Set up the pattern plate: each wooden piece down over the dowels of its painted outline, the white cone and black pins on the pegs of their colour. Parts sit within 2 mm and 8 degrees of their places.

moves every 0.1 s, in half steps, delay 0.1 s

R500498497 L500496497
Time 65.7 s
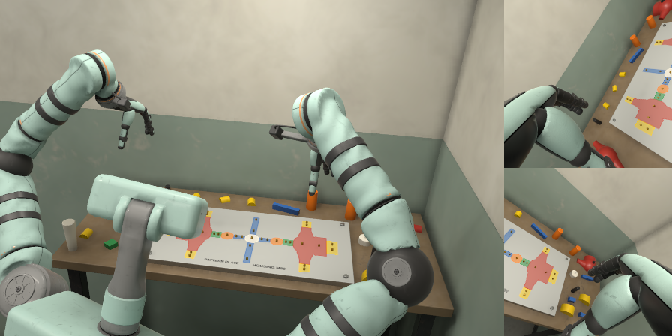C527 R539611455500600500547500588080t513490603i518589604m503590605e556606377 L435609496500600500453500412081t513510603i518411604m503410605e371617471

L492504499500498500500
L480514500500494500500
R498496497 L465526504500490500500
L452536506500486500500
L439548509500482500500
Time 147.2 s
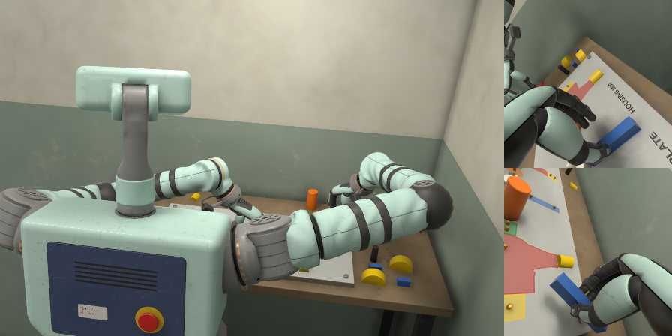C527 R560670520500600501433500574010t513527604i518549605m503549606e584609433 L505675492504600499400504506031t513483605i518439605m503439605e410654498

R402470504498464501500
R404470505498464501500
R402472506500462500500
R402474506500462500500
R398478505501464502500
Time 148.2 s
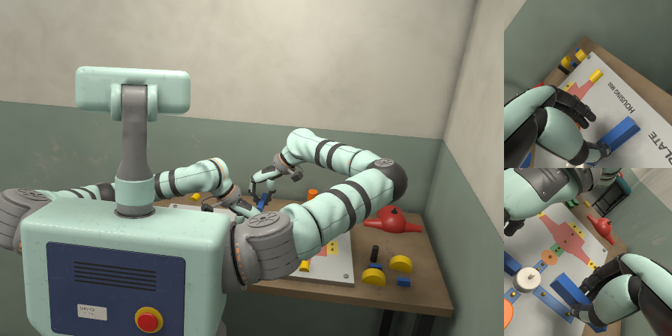C527 R509668523500600500401500515010t513527604i518549605m503549606e571614461 L505675492504600499400504506031t513483605i518439605m503439605e410654498

R486542498501488502500
R495528496
R498512497
hold
hold
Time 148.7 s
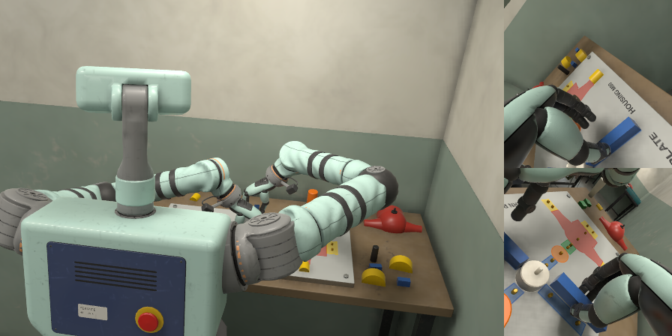C527 R507676523500600501400500509010t513527604i518549605m503549606e570619463 L505675492504600499400504506031t513483605i518439605m503439605e410654498

hold
R499508498
R500520497500500503500
R500520497
R499516498500502500500t500515495i499491497m501494497
R498512497
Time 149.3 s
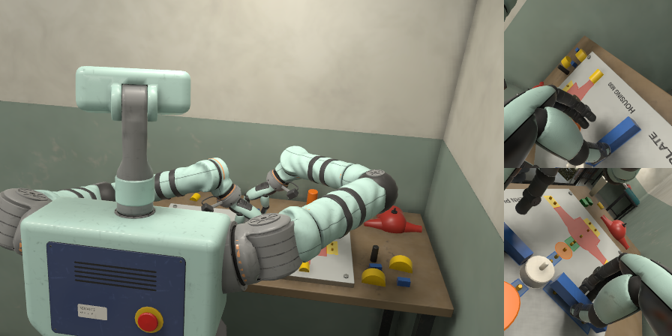C527 R508680523498600500400498510010t513527604i518549605m503549606e570622463 L505675492504600499400504506031t513483605i518439605m503439605e410654498

R498508497
R498506497
R499506498
R499504498
hold
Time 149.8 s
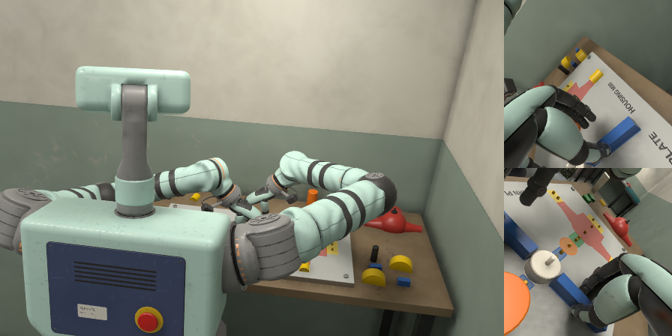C527 R508683523498600500401498510010t512527604i518549605m504549605e570623464 L505675492504600499400504506031t513483605i518439605m503439605e410654498

hold
Rt500507498i500495499m500497499
Rt500499500i500499500m500499500
R499496498i500501500m500501500
Rt500499500i500502500m500502500
Rt500498500m500502500
Rt500497500i500503500m500503500
Rt500492500i500509499m500509499
Rt500487500i500514499m500513499
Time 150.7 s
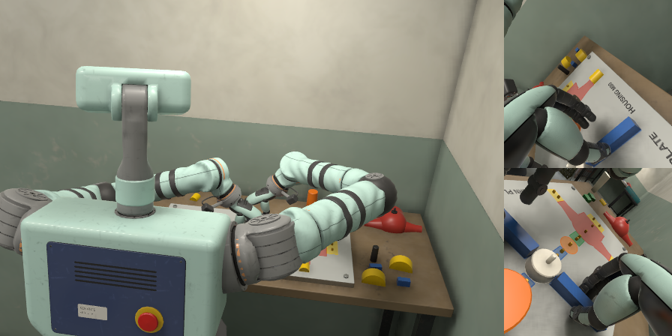C527 R508683523498600500401498510020t512522605i518555606m504555606e570623464 L505675492504600499400504506031t513483605i518439605m503439605e410654498

Rt501484500i500517500m500514500
Rt501483500i500517500m500516500
Rt500489500m500512500
Rt500494500
hold
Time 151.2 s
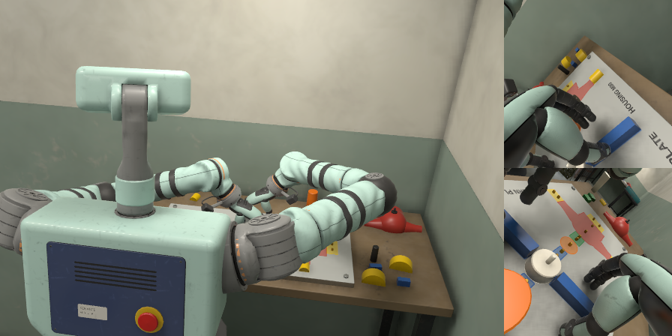C527 R508683523498600500401498510061t512502605i518576605m504575605e570623464 L505675492504600499400504506031t513483605i518439605m503439605e410654498

hold
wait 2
R496494498
R498486497
R504480502
R512474509500506500500
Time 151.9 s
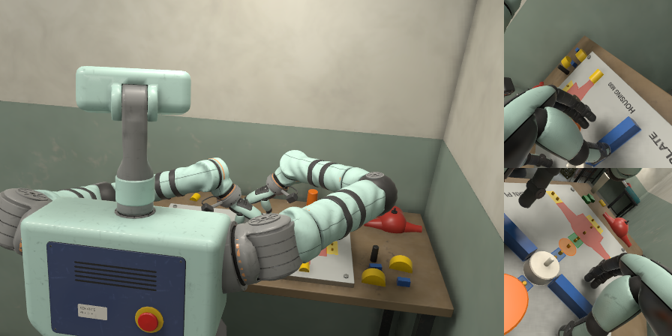C527 R508681524499600500401499510062t513502605i518577605m504576605e570622463 L505675492504600499400504506031t513483605i518439605m503439605e410654498

R527474519500512500500
R547480535500518500500e498490501
R562484548502522499500
R571482554500526497500
R576482558499528498500
